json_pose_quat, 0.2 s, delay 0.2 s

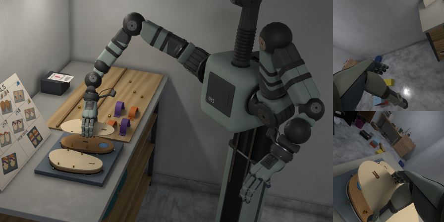R 464 -352 104, -3 7 -100, 62 79 3, 81, tips 13 -19 98, 18 97 99, 4 95 103, -10 97 98. L 327 415 297, -1 -1 -100, -100 -1 1, 81, tips 13 10 103, 18 -89 104, 3 -90 105, -11 -90 102. Base. Camera 1121 1049 1051, -52 -71 -48, -83 54 9
{"right": {"position": [0.464, -0.352, 0.104], "rotation": [0.026, -0.325, -0.945, -0.027], "gripper": 0.081, "thumb": [0.013, -0.019, 0.098], "index": [0.018, 0.097, 0.099], "middle": [0.004, 0.095, 0.103], "ring": [-0.010, 0.097, 0.098]}, "left": {"position": [0.327, 0.415, 0.297], "rotation": [0.006, 0.711, -0.704, 0.001], "gripper": 0.081, "thumb": [0.013, 0.010, 0.103], "index": [0.018, -0.089, 0.104], "middle": [0.003, -0.090, 0.105], "ring": [-0.011, -0.090, 0.102]}, "base": [0.000, 0.000, 0.000]}

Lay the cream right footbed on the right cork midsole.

{"right": {"position": [0.465, -0.350, 0.104], "thumb": [0.010, -0.015, 0.100], "index": [0.019, 0.091, 0.102], "middle": [0.004, 0.088, 0.104], "ring": [-0.009, 0.091, 0.100]}, "left": {"rotation": [0.006, 0.710, -0.704, 0.000]}}
